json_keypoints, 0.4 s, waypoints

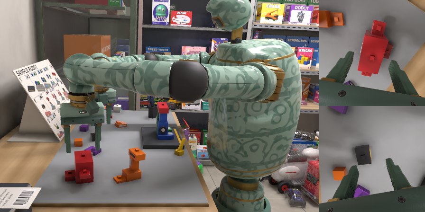R 576 -6 82, -1 0 -100, -91 -42 1, 52. L 584 281 101, 0 0 -100, 97 26 0, 66. Base. Camera 436 1020 416, -7 -97 -25, -100 6 5
{"right": {"points": [577.1, -5.4, 201.7, 608.3, 9.2, 81.3, 543.2, -20.8, 82.1]}, "left": {"points": [583.8, 281.0, 221.0, 625.5, 292.0, 101.0, 542.1, 269.9, 101.0]}, "base": [0.0, 0.0, 0.000]}

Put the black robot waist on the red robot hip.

{"right": {"points": [594.4, -4.5, 178.6, 628.5, 7.2, 58.7, 561.0, -17.0, 58.6]}, "left": {"points": [583.6, 280.7, 221.3, 625.2, 291.6, 101.2, 541.8, 269.5, 101.3]}, "base": [-0.1, 0.0, 0.000]}
